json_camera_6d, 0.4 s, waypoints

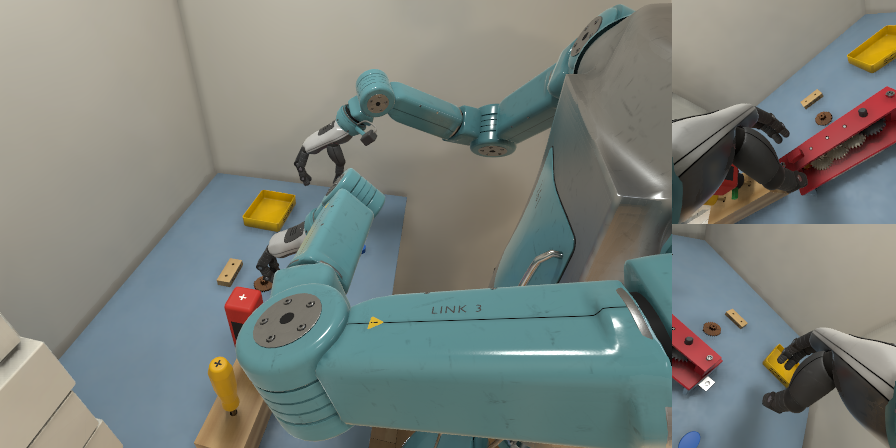R -32 -99 881, 0 78 63, -98 -11 13, 50, tips 15 14 125, 24 79 126, 6 79 126. L -70 93 713, 3 74 67, 99 7 -13, 60, tips 15 -10 125, 24 -84 126, 6 -84 125. Base. Camera 657, 0 -77 -63
{"right": {"position": [-0.032, -0.099, 0.881], "rotation": [-0.173, 0.622, -0.764, -0.985, -0.109, 0.135], "gripper": 0.050, "thumb": [0.015, 0.014, 0.125], "index": [0.024, 0.079, 0.126], "middle": [0.006, 0.079, 0.126]}, "left": {"position": [-0.070, 0.093, 0.713], "rotation": [0.141, -0.666, 0.732, 0.989, 0.071, -0.126], "gripper": 0.060, "thumb": [0.015, -0.010, 0.125], "index": [0.024, -0.084, 0.126], "middle": [0.006, -0.084, 0.125]}, "base": [0.000, 0.000, 0.000]}

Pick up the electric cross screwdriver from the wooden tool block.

{"right": {"position": [-0.032, -0.099, 0.880], "rotation": [-0.173, 0.622, -0.764, -0.985, -0.109, 0.135], "gripper": 0.050, "thumb": [0.015, 0.014, 0.125], "index": [0.024, 0.079, 0.125], "middle": [0.006, 0.079, 0.126]}, "left": {"position": [-0.078, 0.056, 0.661], "rotation": [0.141, -0.666, 0.732, 0.990, 0.070, -0.126], "gripper": 0.060, "thumb": [0.015, -0.010, 0.125], "index": [0.024, -0.084, 0.126], "middle": [0.006, -0.085, 0.125]}, "base": [0.000, 0.000, -0.001]}
